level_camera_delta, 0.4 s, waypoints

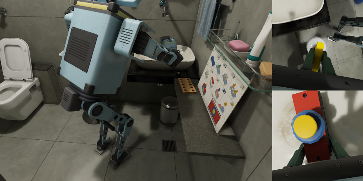R 259 611 1360, 11 96 24, 90 0 -43, 64. L -195 327 1402, 21 97 -15, -54 -1 -84, 21. Base. Camera 603, 0 57 82, 100 -1 0

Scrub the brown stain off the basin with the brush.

R410505530498500500490 L500500501500500500479 B500500500
